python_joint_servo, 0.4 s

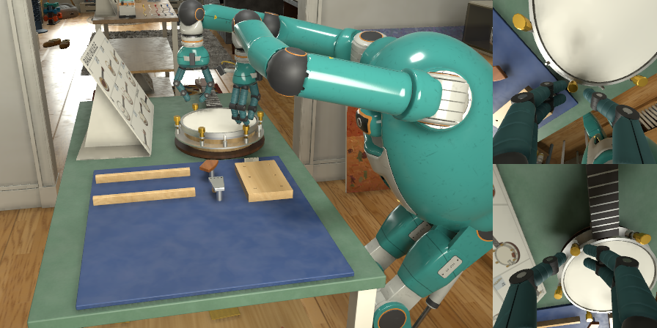R joints 113 64 -62 79 -86 104 45, 595 -242 108, 0 0 -100, -100 7 0, 25, tips 0 -22 145, 12 20 146, -12 21 147. L joints 127 34 -70 89 -79 97 -40, 464 -52 106, 0 0 -100, -57 -82 0, 25, tips 0 21 145, 12 -20 146, -12 -21 146. Torso joints 365. Base. Camera 601 1279 568, -9 -91 -41, -99 10 0
right.servo_j([1.972, 1.117, -1.091, 1.370, -1.496, 1.810, 0.791])
right.gripper.move(0.025)
right.move_thumb(0.000, -0.022, 0.145)
right.move_index(0.012, 0.020, 0.146)
right.move_middle(-0.012, 0.021, 0.147)
left.servo_j([2.213, 0.591, -1.223, 1.560, -1.373, 1.700, -0.699])
left.gripper.move(0.025)
left.move_thumb(0.000, 0.021, 0.145)
left.move_index(0.012, -0.020, 0.146)
left.move_middle(-0.012, -0.021, 0.146)
torso.move(0.365)
base.move(0.000, 0.000, 0.000)

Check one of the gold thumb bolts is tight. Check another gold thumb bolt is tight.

right.servo_j([1.943, 1.112, -1.100, 1.386, -1.514, 1.782, 0.798])
right.gripper.move(0.014)
right.move_thumb(0.000, -0.018, 0.145)
right.move_index(0.012, 0.018, 0.146)
right.move_middle(-0.012, 0.016, 0.146)
left.servo_j([2.182, 0.591, -1.240, 1.579, -1.401, 1.673, -0.695])
left.gripper.move(0.016)
left.move_thumb(0.000, 0.020, 0.145)
left.move_index(0.012, -0.018, 0.147)
left.move_middle(-0.012, -0.019, 0.147)
